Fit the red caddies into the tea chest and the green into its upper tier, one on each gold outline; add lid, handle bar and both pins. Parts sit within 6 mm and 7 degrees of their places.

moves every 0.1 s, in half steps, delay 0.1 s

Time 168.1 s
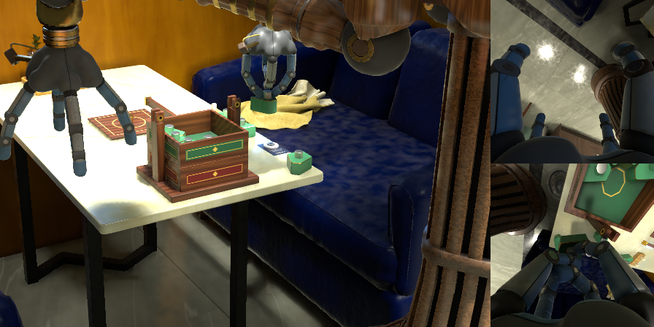C523 R514664757498600509489491599000t500512660i519500678m500475613r482500678e579565827 L425638586500600500464500593195t500610679i610500679m500390679r390500679e468579680

R386444513
R379484514e426518465
R377530515e418538464
R381566515e414558462
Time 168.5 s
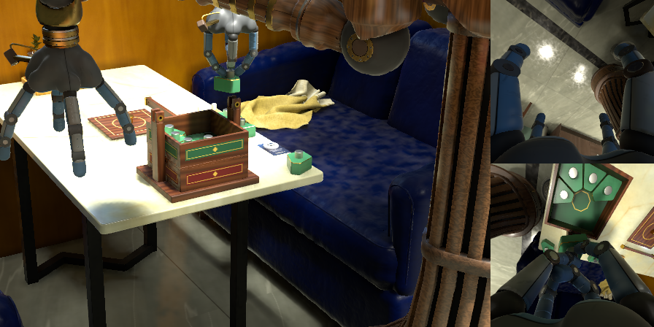C523 R485657761500600508489492599000t500511661i519500678m500476613r482500678e564568821 L425638586500600499464501593195t500610679i610500679m500390679r390500679e468579680

R394580512e422566464
R414576511e439562470
R446552509e458544477
R475528505
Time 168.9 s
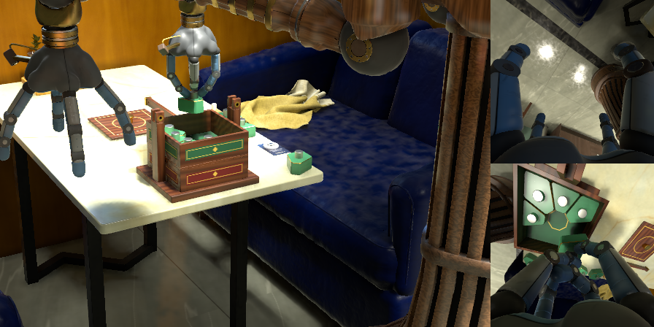C523 R465672763500600509489492599000t500511661i519500678m500476613r482500678e551580814 L424638586500600499464501593195t500610679i610500679m500390679r390500679e468579680

R493510501
R500502500
R502500501
hold
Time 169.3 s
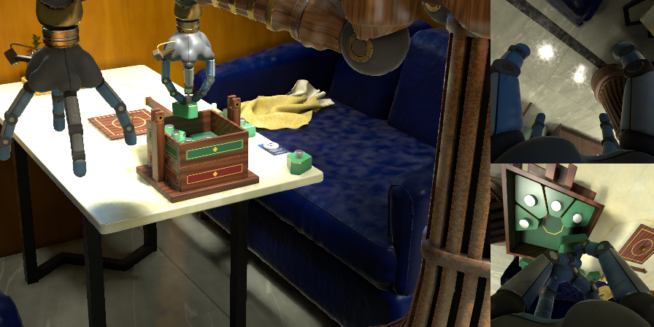C523 R464674763499600509489491599000t500512661i519500678m500476613r482500678e550581814 L425638586500600500464500593195t500610679i610500679m500390679r390500679e468579680

hold
hold
R502502501500502500500
R501508503500504500500
R502522501
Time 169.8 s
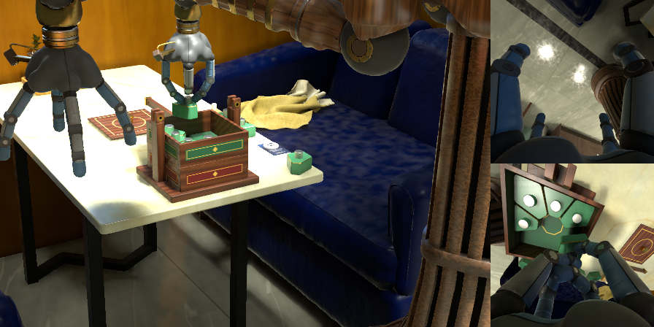C523 R464675764499600509490491599000t500511661i519500678m500475613r482500678e550582814 L425638586500600500464500593195t500610679i610500679m500390679r390500679e468579680

R502536501
R503546499e489526495
R502548501
R497540501
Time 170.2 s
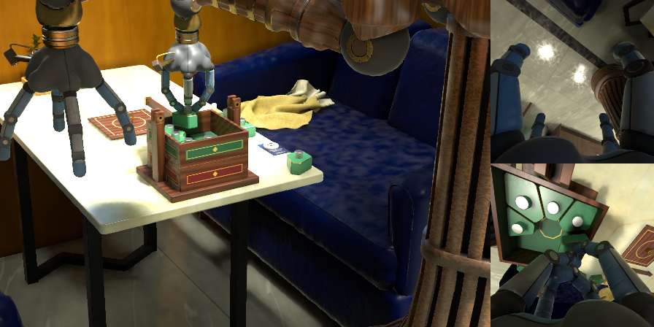C523 R464682764499600509491491599000t500511661i519500678m500476613r482500678e549586814 L425638586500600500464500593195t500610679i610500679m500390679r390500679e468579680

R495536502
R495526502
R497514501
R500504500
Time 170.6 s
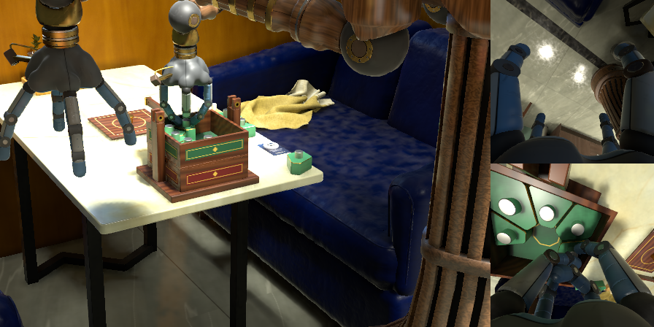C523 R462691764499600509491491599000t500511661i519500678m500476613r482500678e547591813 L425638586500600500464500593195t500610679i610500679m500390679r390500679e468579680

hold
hold
Rt500502498i504500500r494500500
Rt500501499i506500500
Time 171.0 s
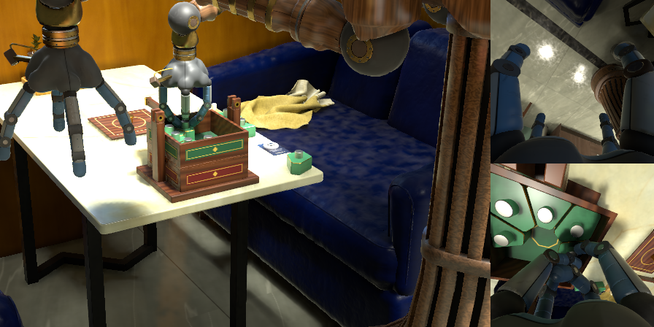C523 R462691764499600509491491599000t500512660i519500678m500475613r482500678e547592813 L425638586500600500464500593195t500610679i610500679m500390679r390500679e468579680

Ri507500500r493500500
Rt500500501i504500501r493500500
Rt500501499i500501501r496500500
R502500501t500503496i497501501r499500500
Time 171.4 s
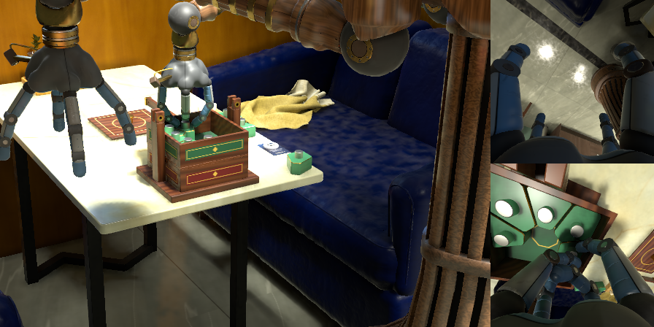C523 R462691764499600509491491599000t500510662i524499678m500476613r474500678e547592813 L425638586500600500464500593195t500610679i610500679m500390679r390500679e468579680

Rt500503496i494501500
Rt500503496i493502499
Rt500503496i496501499
Rt500502497i501500499
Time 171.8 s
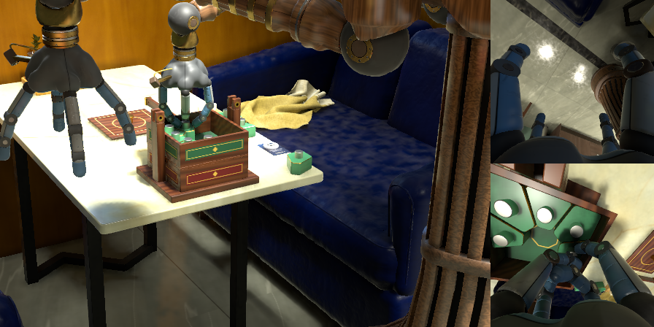C523 R462692764499600509491491599000t500513657i518501679m500475613r473500678e547592813 L425638586500600500464500593195t500610679i610500679m500390679r390500679e468579680

Ri503499500
hold
R503496499t500501500i503500501r500500501
R504488502
